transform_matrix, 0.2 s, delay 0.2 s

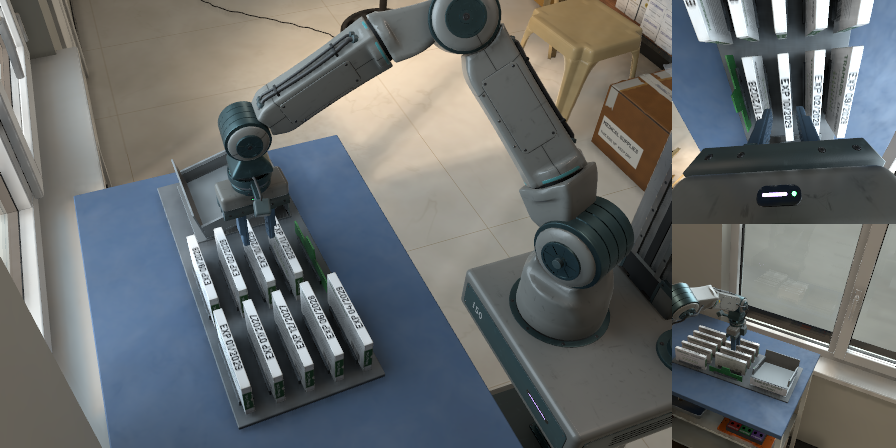R 506 -271 123, 0 -1 -100, 100 5 -1, 34. Base. Camera 648 541 976, -23 -66 -71, -94 34 0
matrix: -0.052 0.999 -0.005 0.506 0.999 0.052 -0.010 -0.271 -0.010 -0.005 -1.000 0.123; gripper: 0.034
base: 0.000 0.000 0.000

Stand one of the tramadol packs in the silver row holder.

matrix: -0.052 0.999 0.003 0.511 0.999 0.052 -0.012 -0.271 -0.012 0.002 -1.000 0.115
